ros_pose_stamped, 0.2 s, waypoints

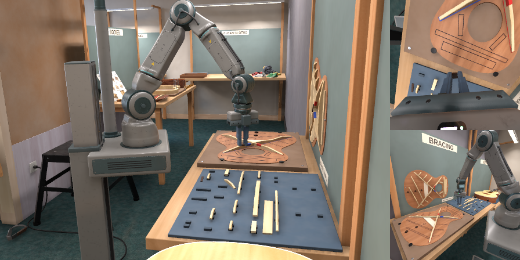R 449 -107 104, 0 0 -100, 99 14 0, 13. Base. Camera 134 -1399 482, 10 97 -24, 99 -11 -3
pose: {position: {x: 0.4486, y: -0.1069, z: 0.1036}, orientation: {x: -0.656, y: -0.755, z: 0.000, w: 0.002}}
gripper: {position: 0.0131}
base: {forward: 0.0000, left: 0.0000, turn_left: 0.000}

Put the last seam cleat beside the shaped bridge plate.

pose: {position: {x: 0.4713, y: -0.0566, z: 0.1034}, orientation: {x: -0.636, y: -0.772, z: 0.000, w: 0.002}}
gripper: {position: 0.0091}
